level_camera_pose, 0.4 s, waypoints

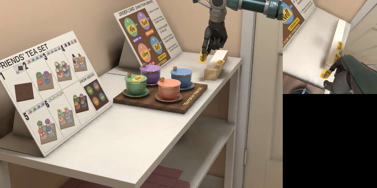R 245 521 1787, -39 87 -31, 44 47 76, 10, tips 15 31 124, 15 67 126, 7 43 74, -10 41 65, -22 40 58. Base. Camera 1433, -1 36 93, 100 2 0
R561630697461587469544547576010t500500500i500500500m500500500r500500500l500500500 B500500500

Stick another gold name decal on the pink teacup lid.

R548627674462589474546543578008i500495500r500499500l501499501
